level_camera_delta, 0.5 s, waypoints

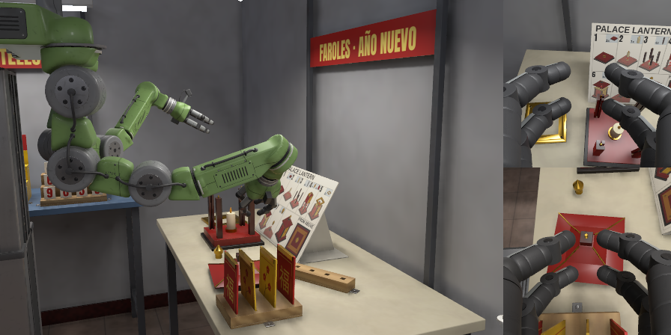R -1 331 1301, -25 69 68, 95 3 32, 18, tips 18 -17 147, 18 16 146, -18 17 146, -18 -17 146. L -174 142 1828, 81 50 30, 35 0 -94, 29, tips 18 22 147, 18 -22 147, -18 -23 147, -18 23 146. Base. Camera 576, 0 17 99, 100 2 0

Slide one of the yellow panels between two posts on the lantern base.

R544513366497499500501t500500499i500500500m500500500r500500500 L500500500500500500501t500500500i500500499m500500500r500500500 B500500500
